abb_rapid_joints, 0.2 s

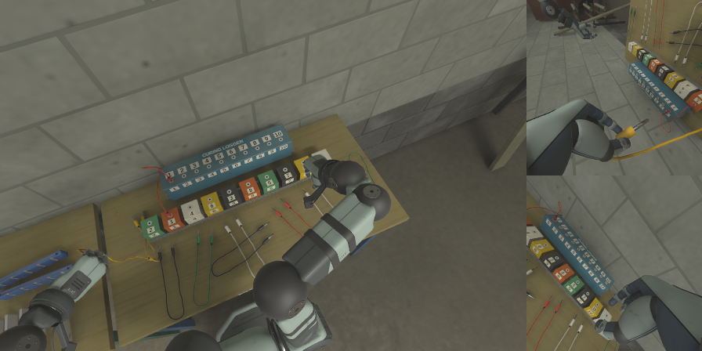R joints 165 -11 -74 100 -76 -35 2, 391 -382 1233, 0 0 -100, 100 0 0, 15, tips 13 20 104, 12 59 106, 5 36 62, -8 34 55. L joints 164 49 92 112 78 -26 -95, 378 160 1328, 71 23 -66, -32 95 -2, 3, tips 14 -29 104, 14 -50 105, 6 -38 53, -9 -36 46. Torso joints 702. Base. Camera 115 -170 1915, 45 -13 -89, -38 -92 -6
T_ROB_R: MoveAbsJ [164.9,-11.1,-73.9,99.6,-75.5,-35.3,2.3], vmax, fine, tool0;
T_ROB_R: g_MoveTo 15.4;
T_ROB_R: Set_thumb [12.6,19.7,104.2];
T_ROB_R: Set_index [12.4,59.0,105.7];
T_ROB_R: Set_middle [5.2,36.5,62.1];
T_ROB_R: Set_ring [-8.4,33.9,55.4];
T_ROB_L: MoveAbsJ [163.6,48.6,92.4,112.4,78.0,-25.7,-95.3], vmax, fine, tool0;
T_ROB_L: g_MoveTo 2.7;
T_ROB_L: Set_thumb [13.9,-28.9,104.4];
T_ROB_L: Set_index [13.6,-50.0,104.7];
T_ROB_L: Set_middle [5.7,-38.3,52.9];
T_ROB_L: Set_ring [-9.1,-36.0,46.5];
Set_torso [702.0];
Set_base [0.0,0.0,0.0];

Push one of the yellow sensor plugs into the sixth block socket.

T_ROB_R: MoveAbsJ [165.0,-11.1,-74.0,99.6,-75.6,-35.3,2.2], vmax, fine, tool0;
T_ROB_R: g_MoveTo 15.3;
T_ROB_R: Set_thumb [12.0,20.0,105.0];
T_ROB_R: Set_index [12.2,59.2,105.7];
T_ROB_R: Set_middle [5.1,36.5,62.3];
T_ROB_R: Set_ring [-8.4,33.9,55.5];
T_ROB_L: MoveAbsJ [163.7,48.6,92.4,112.4,78.0,-25.8,-95.3], vmax, fine, tool0;
T_ROB_L: g_MoveTo 0.0;
T_ROB_L: Set_thumb [13.5,-37.6,101.6];
T_ROB_L: Set_index [14.8,-41.6,101.8];
T_ROB_L: Set_middle [5.7,-38.3,53.0];
T_ROB_L: Set_ring [-8.6,-35.7,46.8];
Set_base [0.0,0.1,0.0];
